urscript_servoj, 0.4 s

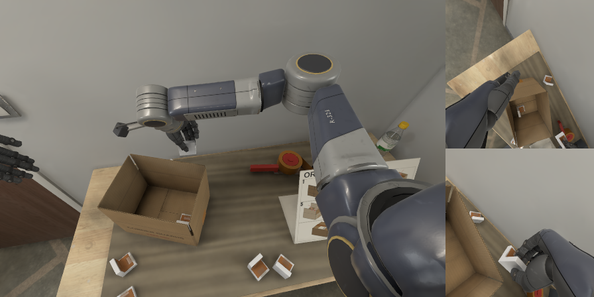R joints 13 94 -96 86 64 -91 76, 522 -54 343, -17 -22 -96, 98 -15 -14, 9, tips 15 34 123, 21 58 125, 4 57 125, -12 55 121, -28 54 109. L joints 53 77 -52 64 91 -105 96, 551 291 452, 3 -92 -39, -17 -39 91, 29, tips 55 -104 75, 27 -145 95, 4 -150 106, -18 -145 97, -40 -122 85. Torso joints 749. Base. Head -20 50. Camera 107 -25 806, 60 -22 -77, -34 -94 0
servoj([0.2306, 1.6448, -1.6755, 1.4954, 1.1085, -1.5946, 1.3326]) # right
rq_move(232) # right
set_thumb([0.015, 0.034, 0.123]) # right
set_index([0.021, 0.058, 0.125]) # right
set_middle([0.004, 0.057, 0.125]) # right
set_ring([-0.012, 0.055, 0.121]) # right
set_little([-0.028, 0.054, 0.109]) # right
servoj([0.9290, 1.3525, -0.9151, 1.1206, 1.5906, -1.8375, 1.6752]) # left
rq_move(178) # left
set_thumb([0.055, -0.104, 0.075]) # left
set_index([0.027, -0.145, 0.095]) # left
set_middle([0.004, -0.150, 0.106]) # left
set_ring([-0.018, -0.145, 0.097]) # left
set_little([-0.040, -0.122, 0.085]) # left
set_torso([0.749])
set_base([0.000, 0.000, 0.0000])
set_head([-0.3498, 0.8722])

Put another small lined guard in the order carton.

servoj([-0.0597, 1.5709, -1.6814, 1.3216, 1.1383, -1.7825, 1.6885]) # right
rq_move(255) # right
set_thumb([0.015, 0.042, 0.121]) # right
set_index([0.021, 0.052, 0.123]) # right
set_middle([0.004, 0.054, 0.124]) # right
set_ring([-0.013, 0.054, 0.122]) # right
servoj([0.9285, 1.3550, -0.9139, 1.1205, 1.5919, -1.8394, 1.6775]) # left
rq_move(181) # left
set_thumb([0.055, -0.103, 0.075]) # left
set_middle([0.004, -0.151, 0.104]) # left
set_torso([0.747])
set_base([0.000, 0.000, 0.0003])
set_head([-0.3518, 0.8722])
